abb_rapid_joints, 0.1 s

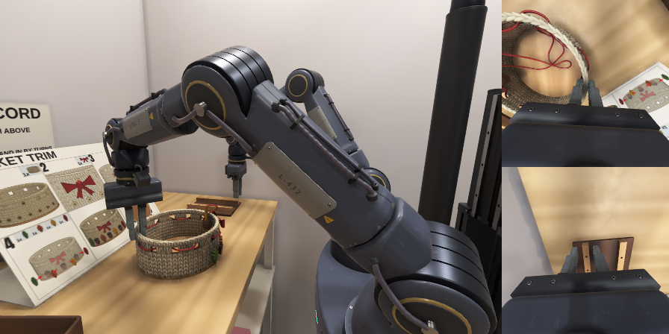R joints -12 31 -42 88 2 59 -25, 475 -381 53, 0 0 -100, 0 100 0, 29. L joints -16 51 8 61 -25 77 -17, 583 64 86, 0 0 -100, 70 71 0, 11. Torso joints 403. Base. Camera 213 520 347, 22 -95 -20, -97 -23 1
T_ROB_R: MoveAbsJ [-12.2,31.3,-42.3,88.2,2.4,59.1,-25.4], vmax, fine, tool0;
T_ROB_R: g_MoveTo 28.6;
T_ROB_L: MoveAbsJ [-15.5,50.8,7.6,60.9,-25.2,77.4,-16.5], vmax, fine, tool0;
T_ROB_L: g_MoveTo 11.1;
Set_torso [402.7];
Set_base [0.0,0.0,0.0];

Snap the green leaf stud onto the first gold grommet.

T_ROB_R: MoveAbsJ [-12.2,31.2,-42.3,88.3,2.4,59.1,-25.5], vmax, fine, tool0;
T_ROB_L: MoveAbsJ [-16.2,55.9,11.1,53.0,-27.9,81.0,-34.0], vmax, fine, tool0;
T_ROB_L: g_MoveTo 0.0;
Set_base [0.1,0.0,0.0];
